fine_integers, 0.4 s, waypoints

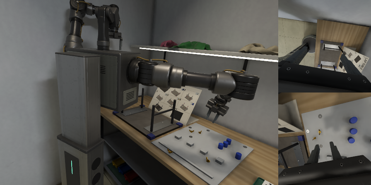R 433 -531 153, 19 22 -96, -24 -94 -26, 34. L 450 259 527, 0 0 -100, 90 -44 0, 110. Base. Camera -601 -594 573, 83 47 -29, 51 -86 6
43341,-53081,15328,-28593,3789,-2327,3422,45000,25901,52722,-26590,-16654,9,11000,0,0,0

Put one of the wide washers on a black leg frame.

56670,-52081,5371,-31185,1529,-4370,3431,44988,25983,52726,-26590,-16655,24,11000,-3,0,3
